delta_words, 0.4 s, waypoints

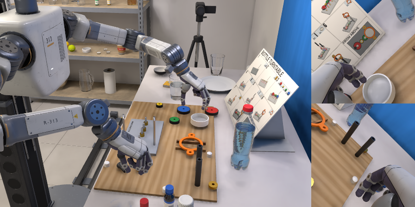R -62 587 710, 0 100 0, 100 0 0, 22, tips 15 29 124, 24 66 125, 6 66 125, -10 40 66, -21 39 60. L 157 597 1133, -2 100 -4, -94 -1 34, 70, tips 15 -4 124, 24 -89 125, 6 -90 125, -10 -40 66, -21 -39 60. Camera 689, 0 46 89, 100 0 0

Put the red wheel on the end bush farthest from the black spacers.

R right 0 open 1t500500500i500500500m500500500r500500499l501500500 L right 70 down 31 away 58 tipaway 2 tipright 1t500500500i500500500m500500500r499500500l500500500
